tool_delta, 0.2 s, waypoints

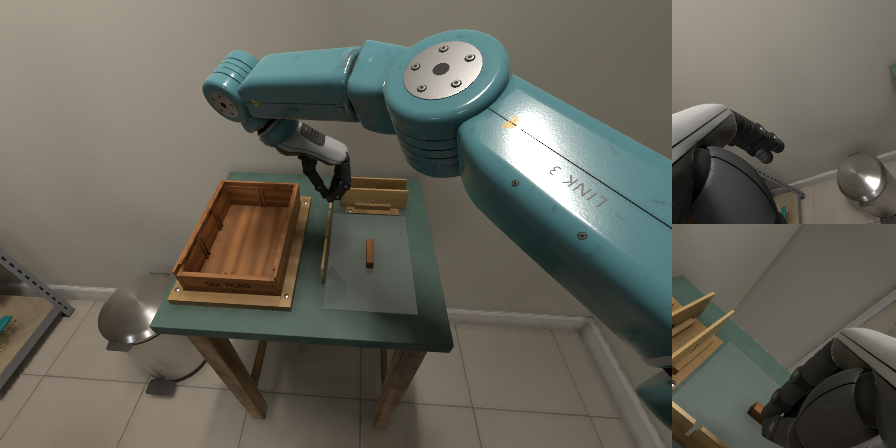R -13 351 423, 7 100 0, 100 -7 -6, 0, tips 15 42 123, 21 51 125, 4 50 124. L -448 9 90, 0 100 0, 35 0 -94, 96, tips 15 12 123, 21 -106 124, 4 -106 125. Base. Head -20 46. Camera 480, 0 71 70, 100 0 0

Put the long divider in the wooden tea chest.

R500499512500500501500t500495501i500506499m500509501 L500500500 B500500500 E500500
